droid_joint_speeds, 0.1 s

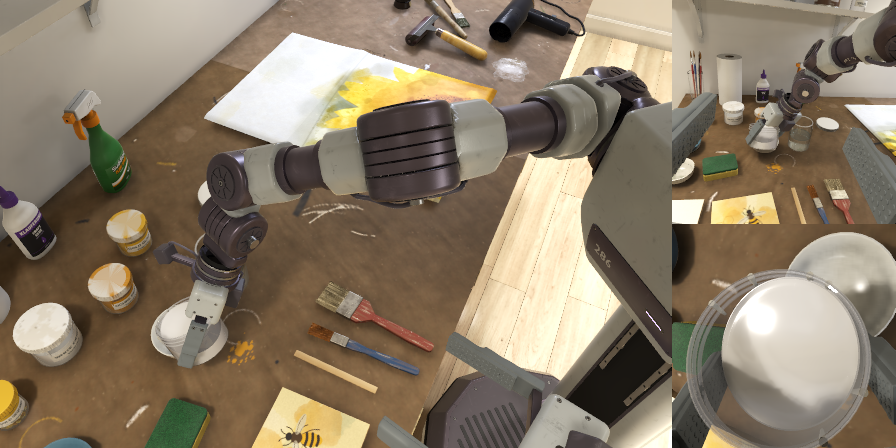R joints 110 -17 136 78 50 -1 48, 701 -200 79, 44 15 -88, -28 -91 -30, 90. L joints 54 62 -28 142 -37 -9 -86, 468 87 367, 54 -84 -7, -83 -53 -14, 104. Torso joints 717. Camera 603 243 832, -19 -61 -77, -95 30 -1

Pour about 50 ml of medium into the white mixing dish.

[-0.10, 0.11, -0.21, -0.33, 0.45, 0.17, 0.29, 0.17, 0.04, 0.01, 0.00, -0.01, -0.02, 0.02, 0.03, 0.00, -0.011]
